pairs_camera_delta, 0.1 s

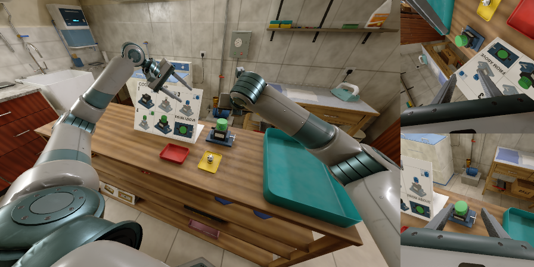R 138 -96 606, 6 7 100, 99 12 -7, 84. L -79 -195 657, 62 33 71, -68 68 27, 65. Camera 1383, 0 -77 -63

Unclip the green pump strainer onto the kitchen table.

R: position x=-17 y=+0 z=+61 rotation rx=-4.6 ry=+7.5 rz=+4.2 | L: position x=+14 y=-6 z=-14 rotation rx=+6.9 ry=-2.0 rz=+8.7 grip=-4
